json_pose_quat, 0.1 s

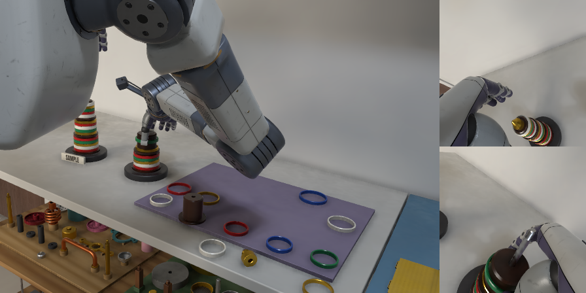R 634 -47 106, 15 30 -94, 99 -2 15, 80, tips 15 13 109, 22 84 127, 4 131 118, -15 128 112, -33 115 94. L 640 110 338, 0 0 -100, -100 0 0, 96, tips 15 12 123, 21 -106 124, 4 -106 125, -13 -107 122, -28 -104 102. Base. Camera -427 -375 468, 94 11 -32, 14 -99 7
{"right": {"position": [0.634, -0.047, 0.106], "rotation": [0.054, -0.697, -0.696, -0.163], "gripper": 0.080, "thumb": [0.015, 0.013, 0.109], "index": [0.022, 0.084, 0.127], "middle": [0.004, 0.131, 0.118], "ring": [-0.015, 0.128, 0.112], "little": [-0.033, 0.115, 0.094]}, "left": {"position": [0.640, 0.110, 0.338], "rotation": [0.000, 0.708, -0.707, 0.000], "gripper": 0.096, "thumb": [0.015, 0.012, 0.123], "index": [0.021, -0.106, 0.124], "middle": [0.004, -0.106, 0.125], "ring": [-0.013, -0.107, 0.122], "little": [-0.028, -0.104, 0.102]}, "base": [0.000, 0.000, 0.000]}

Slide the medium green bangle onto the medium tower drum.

{"right": {"position": [0.634, -0.047, 0.091], "rotation": [0.053, -0.697, -0.696, -0.163], "gripper": 0.065, "thumb": [0.016, 0.015, 0.108], "index": [0.022, 0.076, 0.126], "middle": [0.004, 0.131, 0.119], "ring": [-0.015, 0.128, 0.113], "little": [-0.034, 0.116, 0.093]}, "left": {"position": [0.640, 0.109, 0.338]}}
